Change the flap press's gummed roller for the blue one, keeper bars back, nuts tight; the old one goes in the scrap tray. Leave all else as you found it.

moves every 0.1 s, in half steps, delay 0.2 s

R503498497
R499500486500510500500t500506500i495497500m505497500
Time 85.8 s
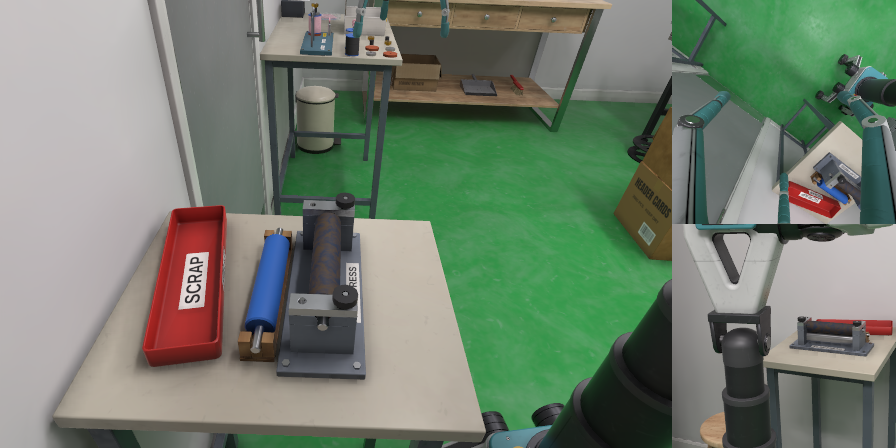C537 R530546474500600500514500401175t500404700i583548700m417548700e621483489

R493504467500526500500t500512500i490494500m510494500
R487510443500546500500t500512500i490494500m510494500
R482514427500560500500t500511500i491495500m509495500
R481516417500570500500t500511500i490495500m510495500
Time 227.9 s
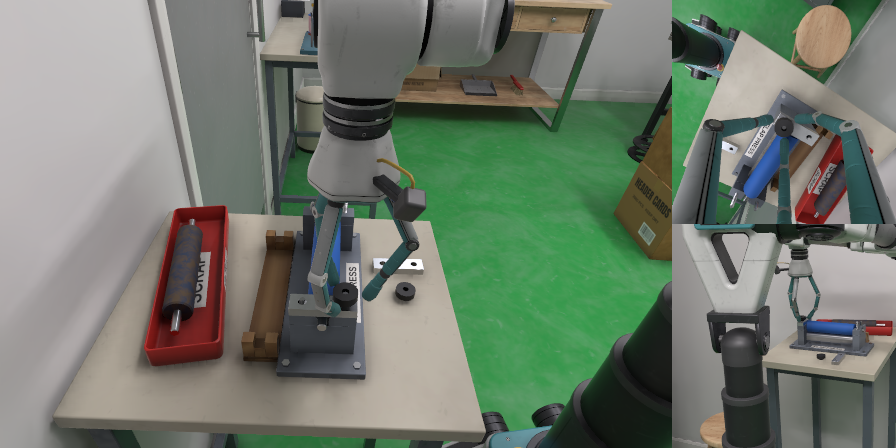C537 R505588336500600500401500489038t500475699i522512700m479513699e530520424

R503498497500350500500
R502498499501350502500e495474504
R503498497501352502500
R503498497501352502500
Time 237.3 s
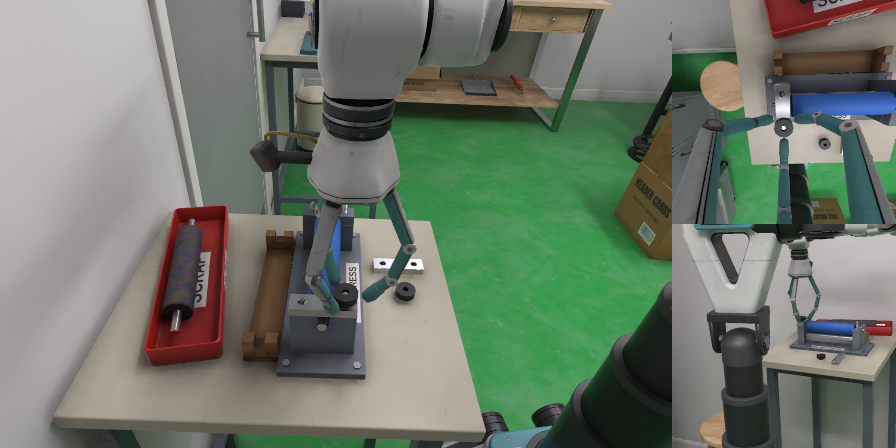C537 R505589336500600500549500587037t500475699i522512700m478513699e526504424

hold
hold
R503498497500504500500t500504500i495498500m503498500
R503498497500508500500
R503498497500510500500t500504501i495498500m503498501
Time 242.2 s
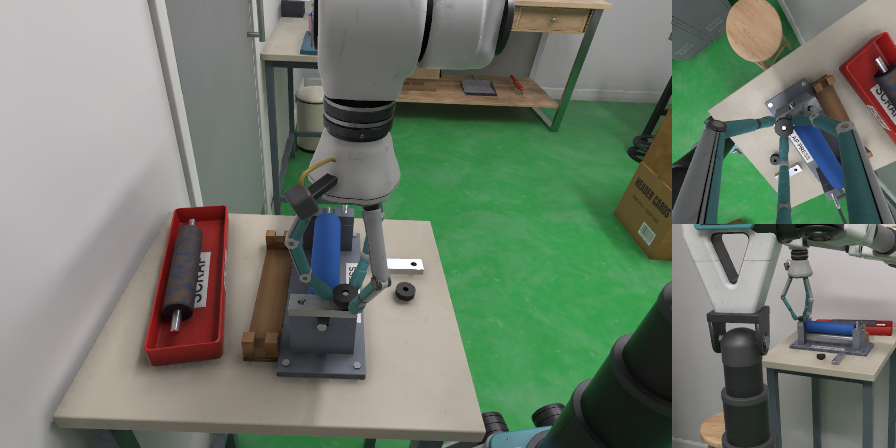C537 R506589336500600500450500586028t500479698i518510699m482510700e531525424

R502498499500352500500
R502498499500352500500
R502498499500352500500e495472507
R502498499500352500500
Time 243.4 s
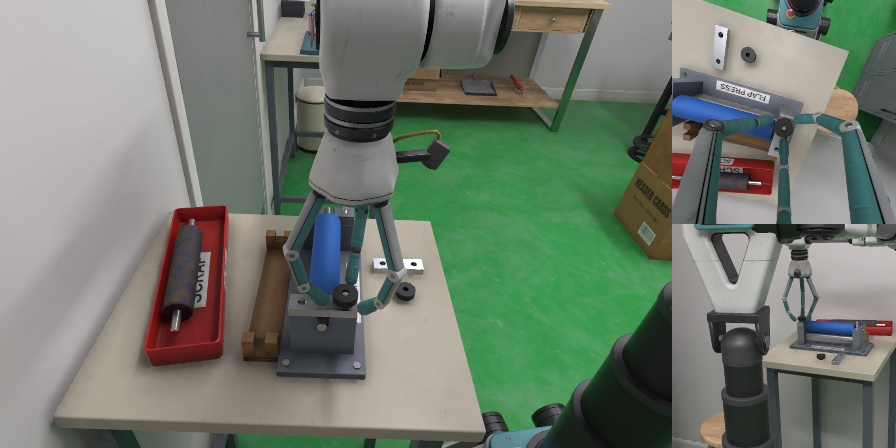C537 R505589336500600500485500401038t500475699i522513700m478513700e528513425

R503498497501352502500e497478503
R502498499500352500500
R502498499500352500500
R502498499500352500500
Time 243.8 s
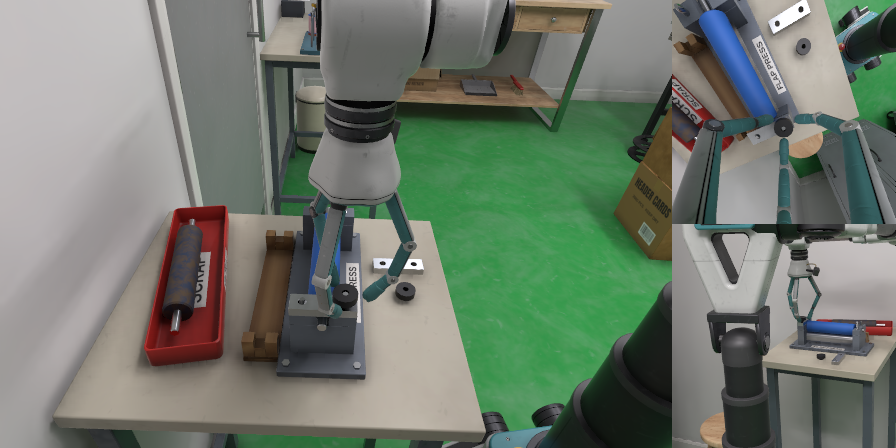C537 R506589336500600500563500422038t500475699i522513700m478513700e527510425

R503498497501352502500
R503498497501352502500e497480500
R503498497501352502500
R502496499500352500500
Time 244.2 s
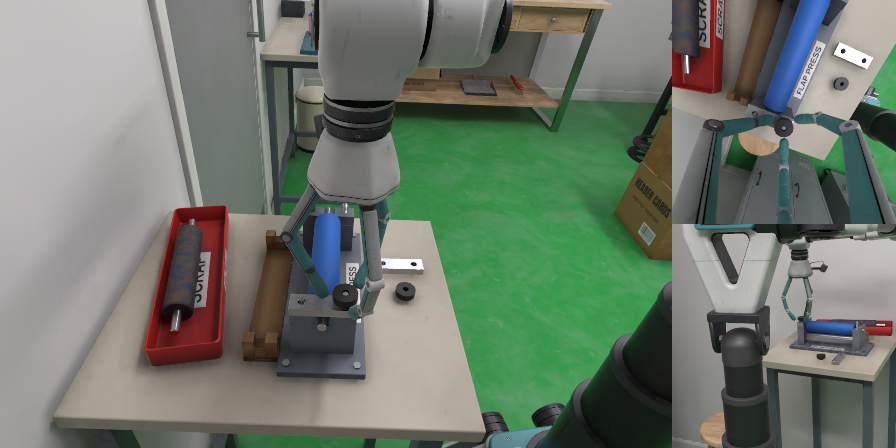C537 R505589336500600500600500495038t500475699i522513700m478513700e527507425

R503498500500352500500
R502496499500376500500
R502498499500420500500
R503498497
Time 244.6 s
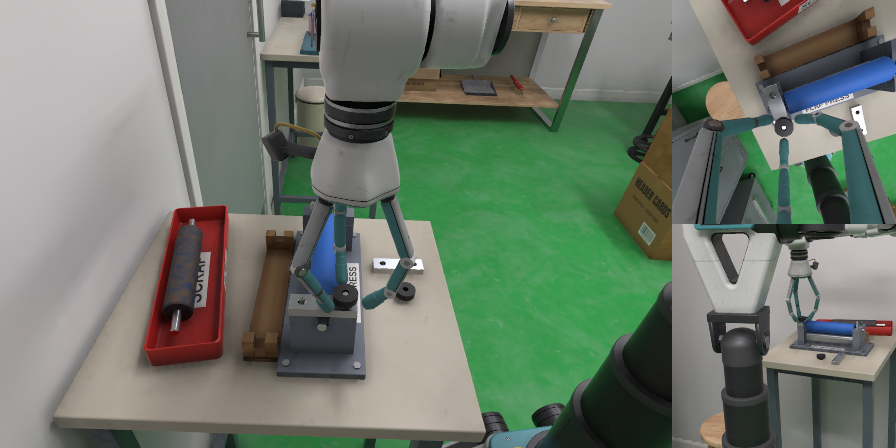C537 R506589336500600500571500571038t500475699i522513700m478513700e527504424

hold
hold
hold
R502498499500504500500t500503500i497499500m503498500
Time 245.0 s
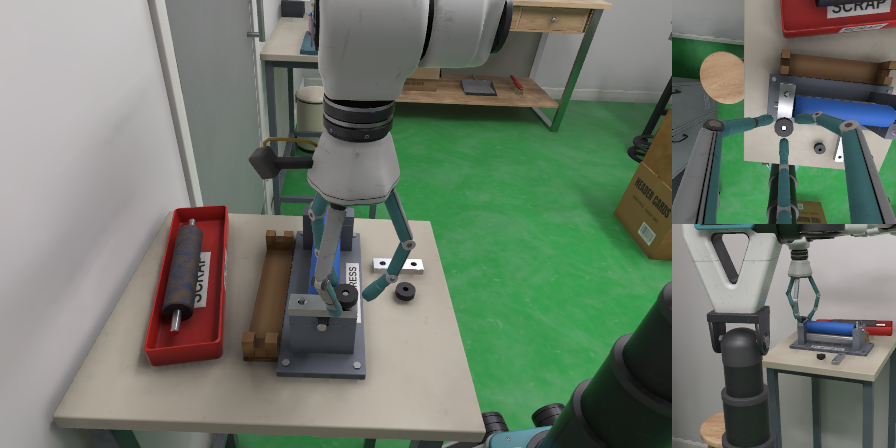C537 R505589336500600500542500591038t500475699i522513700m478513700e526504424

R502498499500506500500t500505500i496498500m505497500
R502498499500510500500t500505500i496497500
R503498497500510500500t500505500i496497500m505497500
R503498497500512500500t500505500i496497500m505497500
R503498497501518502500t500499500i495498500m505497500
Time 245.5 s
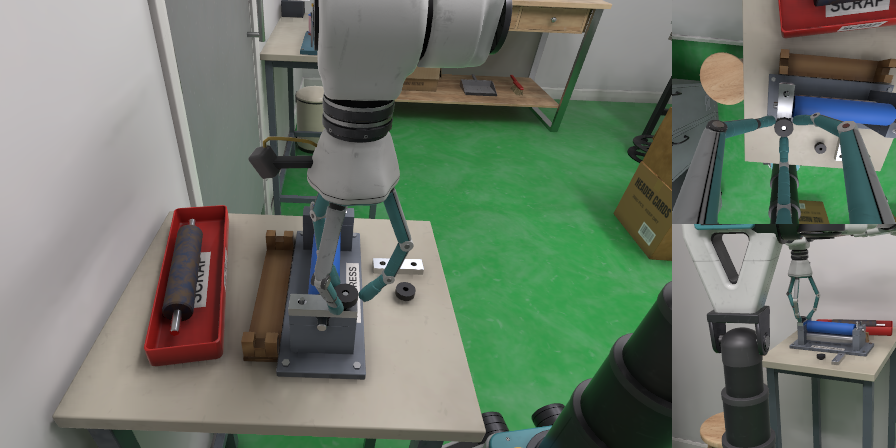C537 R505589336500600500545500589029t500479699i519511699m482510700e527504424

R503498497500554500500t500506498i491496497m508495497e502502506
R503498497500594500500t500518493i477488490m522487490
R502498499500628500500t500529488i464481482m534480482
R502498499500642500500t500530488i462481481m536478481e503512503
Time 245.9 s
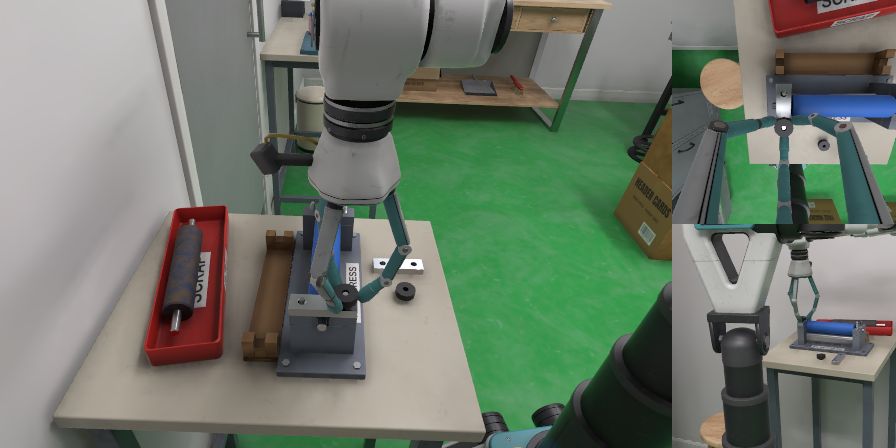C537 R506589336500600500555500584025t500480700i518509700m485509700e526504424

R504496499500648500500m535477481
R504496499500648500500t500528489i461483481m534475480
R504496499500648500500i461484481
R504496499500648500500
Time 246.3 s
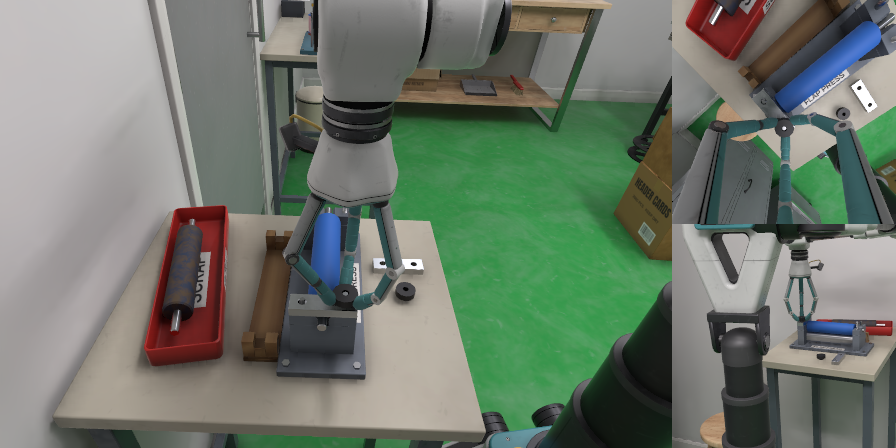C537 R505589336500600500597500524021t500483698i517506699m487510699e527506425

R503496497500648500500e503516500
R503496497500648500500
R503496497500648500500i463484482
R503496497500648500500
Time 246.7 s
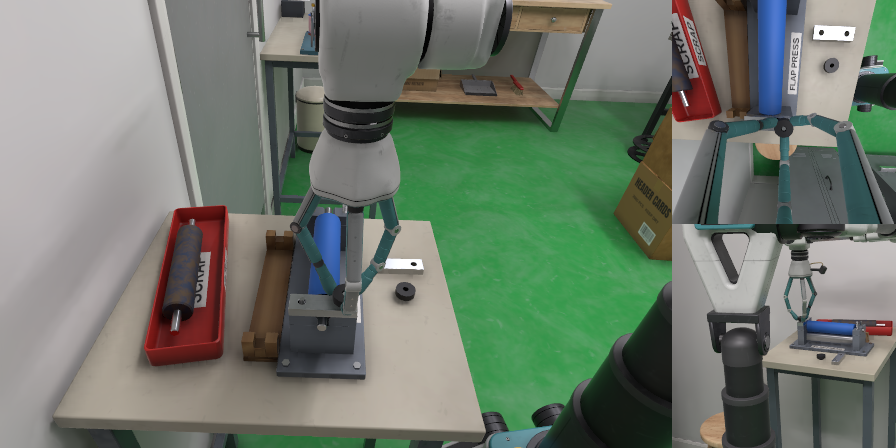C537 R505589336500600500583500444021t500483698i516507699m485509699e527509425

R503496497500648500500e504518502
R503496497500648500500
R503496497500650500500
R502496499500650500500t500527489i462485482m535475480
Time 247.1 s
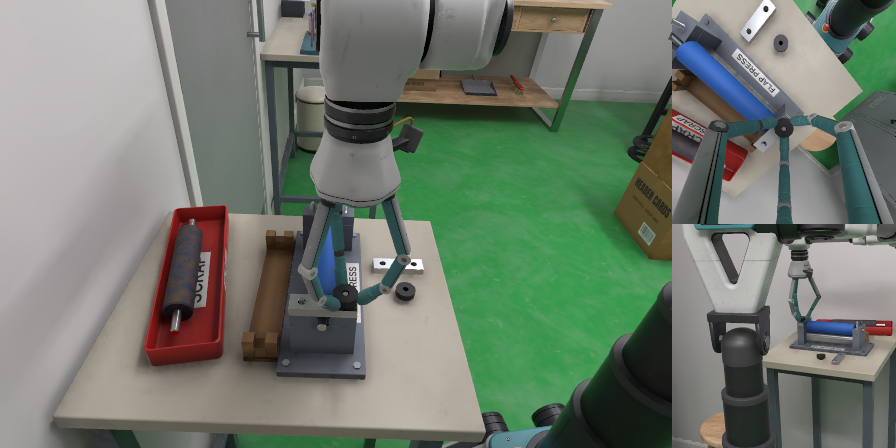C537 R506589336500600500514500401021t500483698i516508699m485509699e528513425

R502496499500648500500t500524491i466487485m531477483e506520501
R502496499500648500500t500518494i472491489m525480487
R502496499500648500500
R502496499499648498500i473489489m527481487e507522502
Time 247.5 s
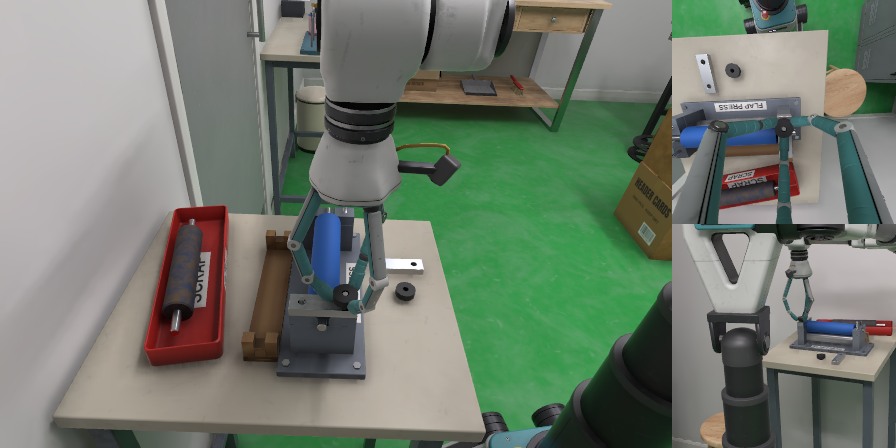C537 R506589336500600500436500423022t500483698i515508699m485509699e529516425

R500496500500648500500t500521493i470486487m531480484
R501496502500648500500t500518494i475488489m528482486
R503496500500650500500t500521493i471486487m532481484e508524504
R503496500500650500500t500524491i467484485m535479482
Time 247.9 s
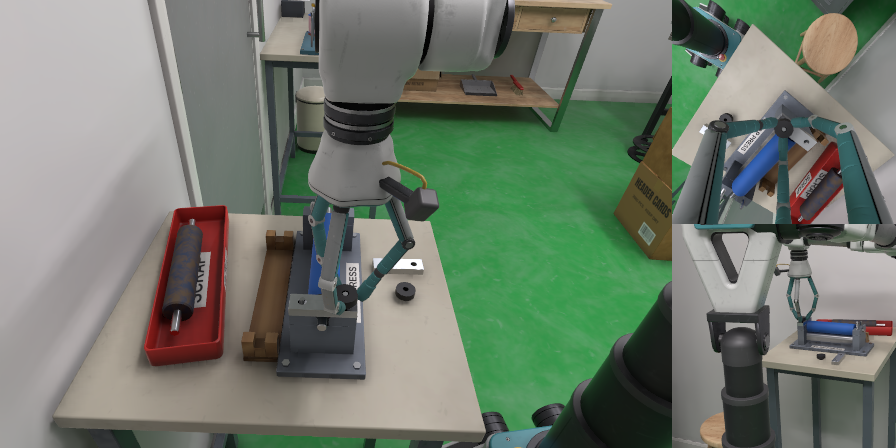C537 R506589336500600500400500495022t500483698i514510699m483508699e530520424

R503496500500648500500t500527490i463482482m538477480
R503496500500640500500
R504496499500602500500i463483482
hold
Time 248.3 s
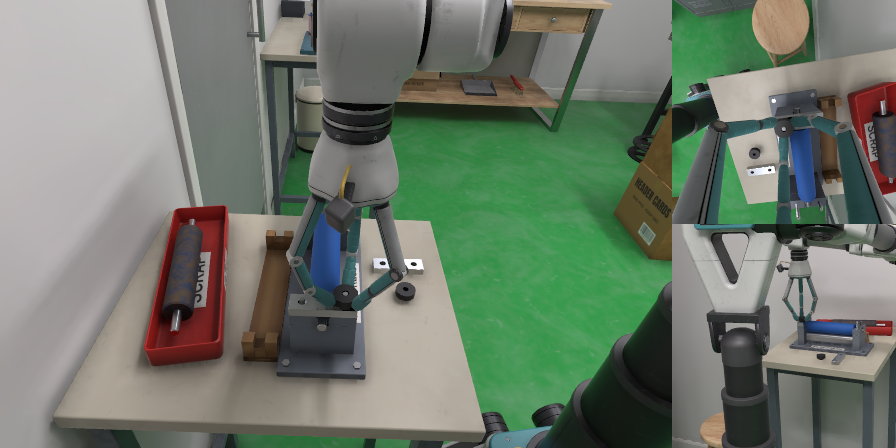C537 R505589336500600500430500571022t500483698i515509699m484509699e531524423

hold
hold
hold
hold
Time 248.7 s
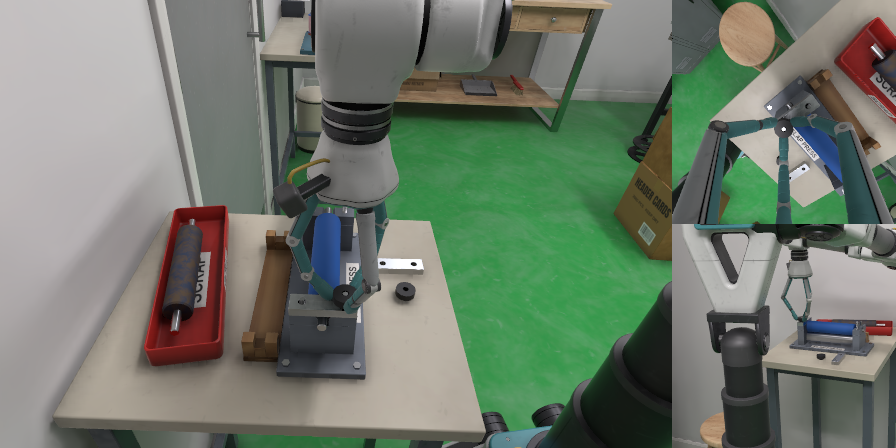C537 R505589336500600500468500595022t500483698i515509699m484509699e532527423

R506496501500496500500t500514496i481491493m520488492
R506496501500492500500t500501500i500500501m500500501
R506496501500490500500t500499500i501500500m499500500
R504498499500482500500t500499500i501501500m499501500e498490504
R504498499501446502500t500499499i501501499m499501499
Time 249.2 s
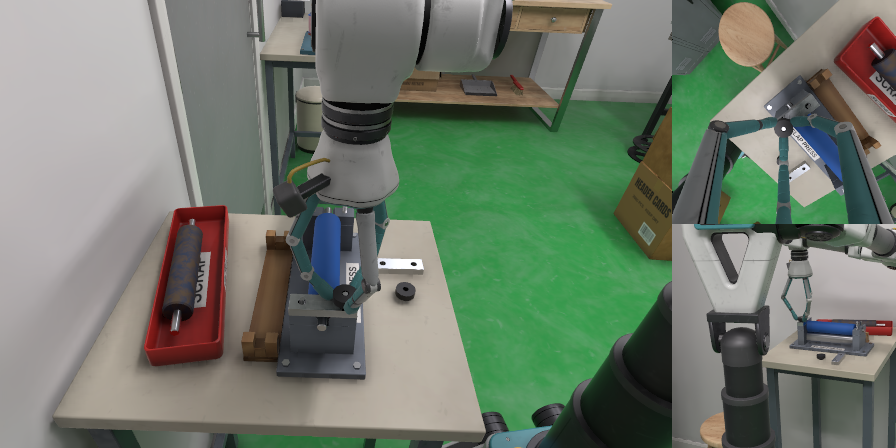C537 R505589336500600500467500594023t500482699i516509699m484509700e532527423

R504498499501404502500t500498499i501501499m498502499
R504498499501370502500t500495500i504502500m496503500
R503498497500356500500t500495501e492468509
R503498497500352500500t500497501
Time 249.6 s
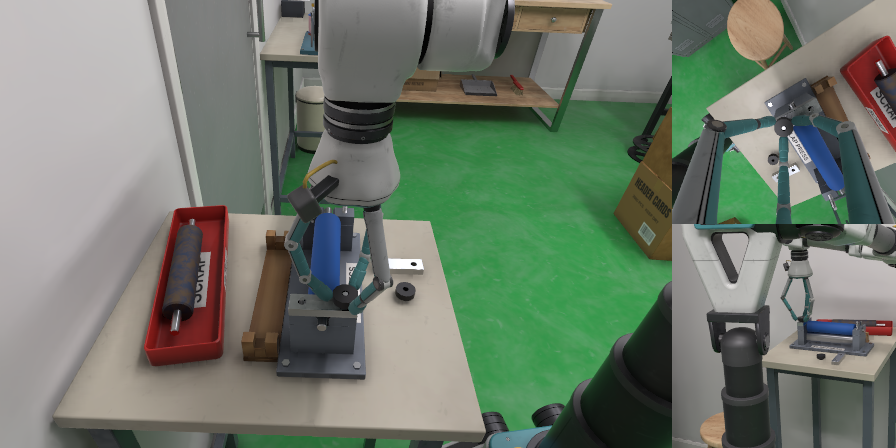C537 R505589336500600500445500584028t500479698i518510699m482510699e531525424

R500496497500352500500
R503498497500352500500i501501500
R502498499500352500500
R502498499500352500500
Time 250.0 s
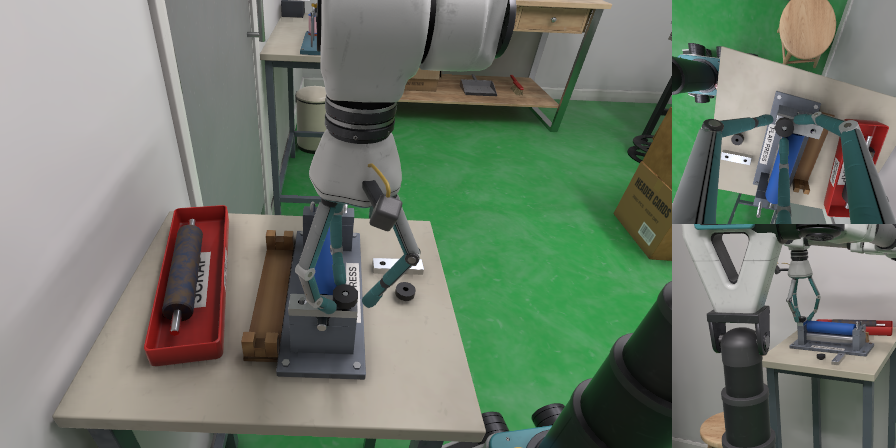C537 R506589336500600500401500517036t500474699i521512699m479512700e530520424

R502498499501352502500e495472507
R503498497501352502500
R503498497501352502500
R503498497501352502500
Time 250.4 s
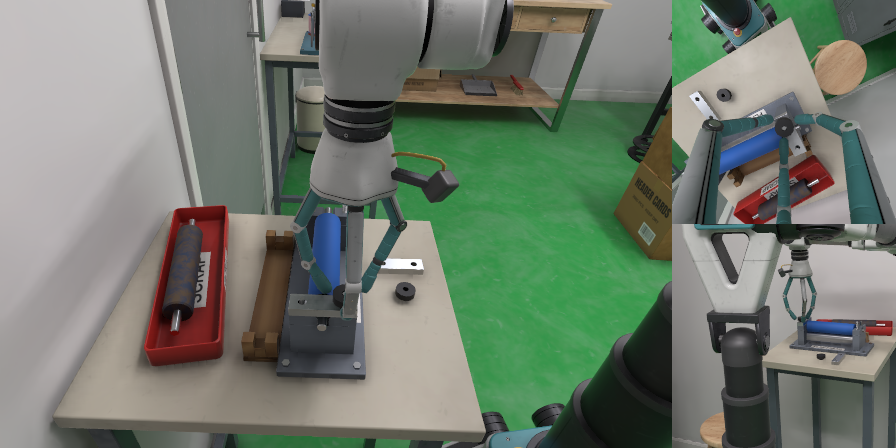C537 R505589336500600499421500439037t500475699i522513699m479512700e529517425

R502498499501352502500
R502498499503352500500e496476501
R502498499502352499500
R503498497502352499500
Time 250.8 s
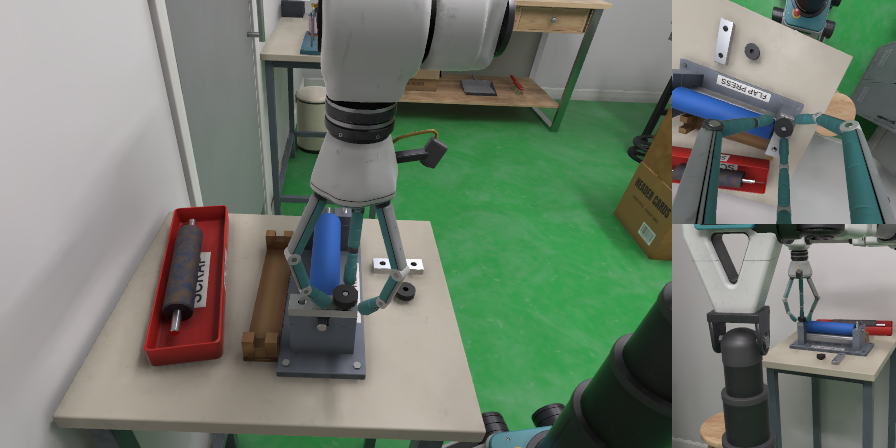C537 R506589336499600500493500400037t500475699i522513699m479512700e528513425

R503498497500352500500
R503498497501352502500
R503498497501352502500e497478503
R503496497501350502500
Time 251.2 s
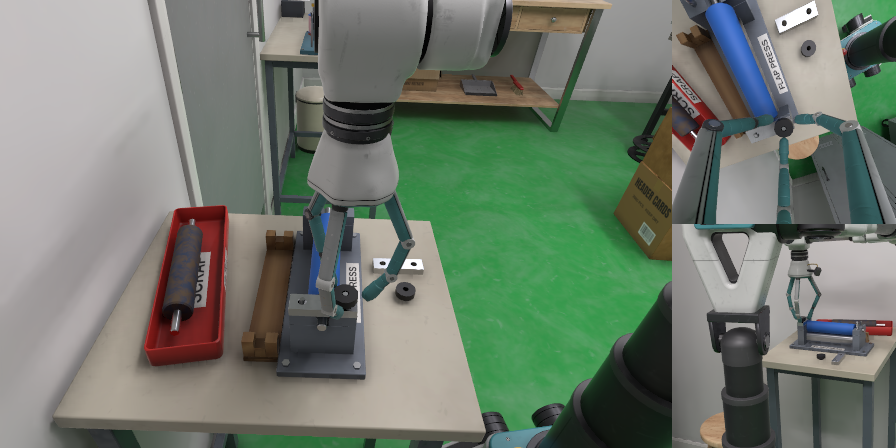C537 R506589336500600500569500428037t500475699i522513699m479512700e527510425

R502496499500350500500
R503498500500352500500
R502498499500352500500
R502498499500352500500e498482501
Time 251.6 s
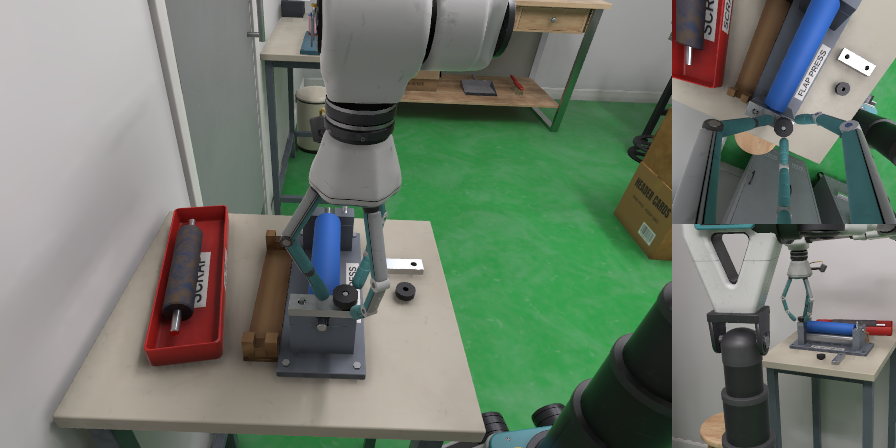C537 R506589336500600500600500503037t500475699i522513699m479512700e527507424

R503498497501360502500
R502496499500398500500
hold
R503498500500478500500
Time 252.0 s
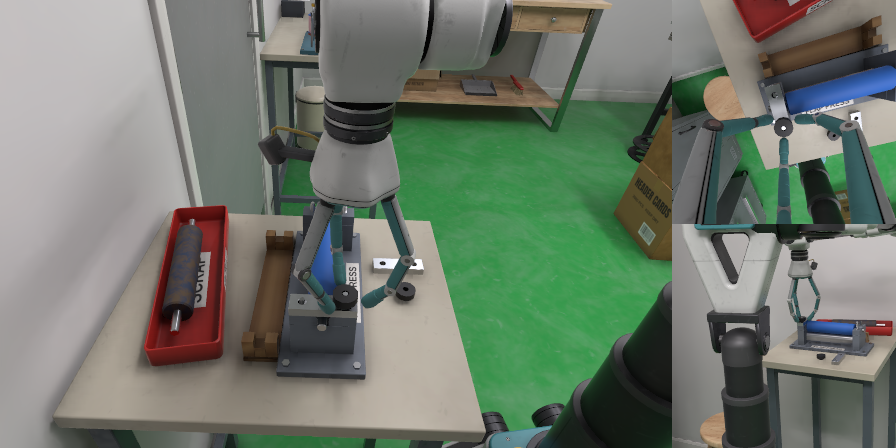C537 R505589336500600500565500576037t500475699i522513699m479512700e526504424

hold
R503498497
hold
R503498497500504500500t500504500i496498500m504498500
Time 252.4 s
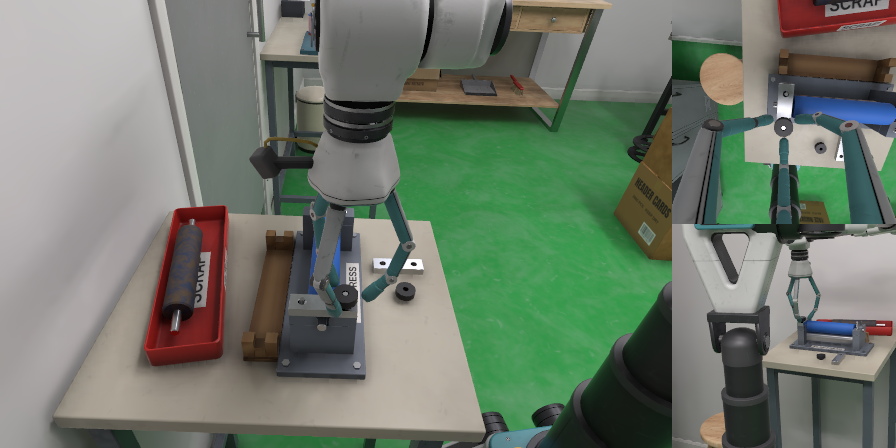C537 R506589336500600500544500590037t500475699i522513699m479512700e526503424

R502498499500506500500
R502498499500508500500t500504500i496498500m504497500
R502498499500510500500t500504500i496497500m504497500
R503498497500510500500t500504500i496497500m504497500
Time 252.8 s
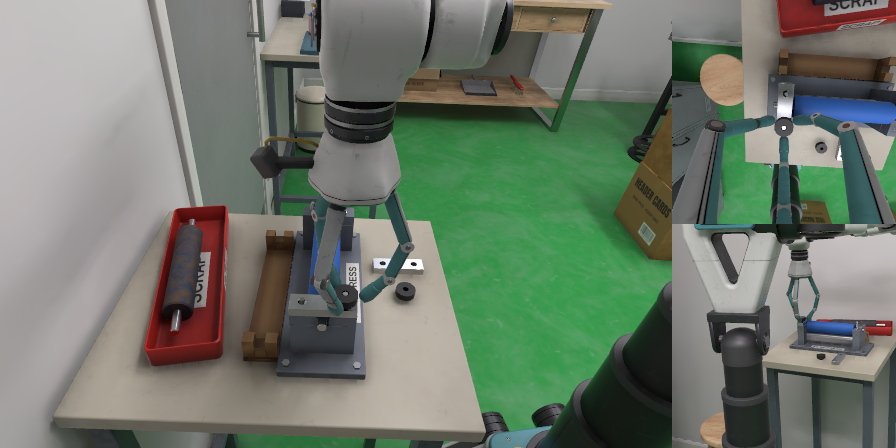C537 R506589336500600500546500589030t500478699i518511699m482510700e526503424

R503498497500512500500t500504500i500499500m501500500
R503498497500532500500t500513496i482490493m518490493
R503498497500570500500t500527489i464480482m535479482
R503498497500606500500t500539481i450472470m548471470e501506502
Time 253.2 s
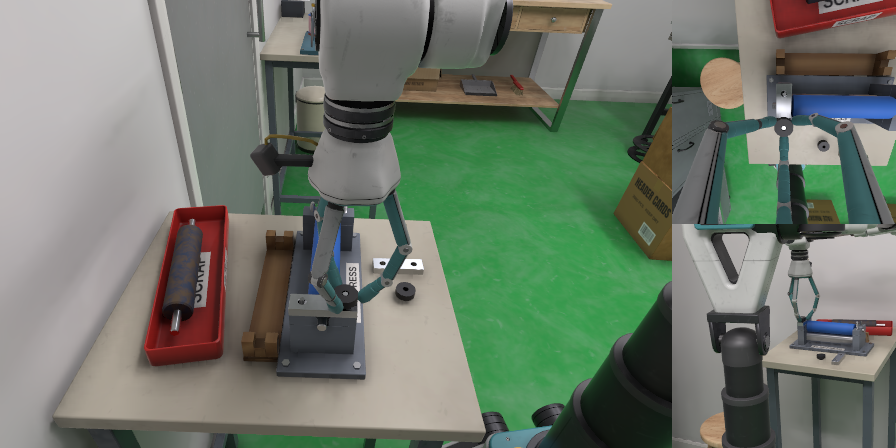C537 R506589336500600500551500586026t500481700i518510700m484510700e526503424

R502498499500628500500i451473471m545470471
R502496499500636500500t500530487i459478479m536474479
R502496499500638500500t500525490i465481483m530476483
R503496500500638500500
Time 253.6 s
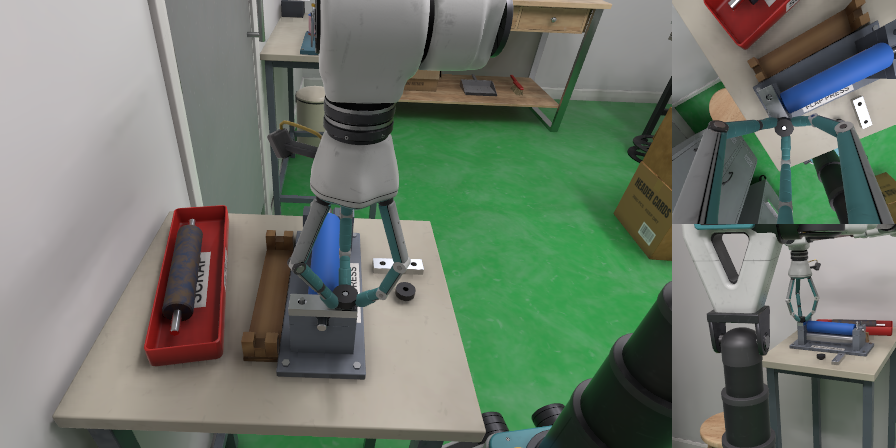C537 R506589336500600500589500545021t500483698i516509699m488510698e527505424

R503496500500638500500
R502496499500638500500e504514505
R502496499500640500500t500530488i461479480m535474480
R503496500500640500500t500528489i463480481m533475481
